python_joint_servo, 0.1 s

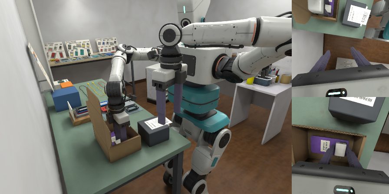R joints 101 -5 -117 60 -65 72 -121, 518 39 29, 0 0 -100, 1 100 0, 49. L joints 138 48 -119 108 -59 89 -22, 407 235 226, 0 0 -100, -96 -28 0, 84. Torso joints 347. Base. Camera 740 620 519, -48 -78 -41, -84 54 -4
right.servo_j([1.763, -0.083, -2.042, 1.054, -1.142, 1.263, -2.112])
right.gripper.move(0.049)
left.servo_j([2.402, 0.836, -2.083, 1.884, -1.033, 1.557, -0.381])
left.gripper.move(0.084)
torso.move(0.347)
base.move(0.000, 0.000, 0.000)

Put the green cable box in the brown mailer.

right.servo_j([1.786, -0.078, -2.027, 1.059, -1.133, 1.286, -2.112])
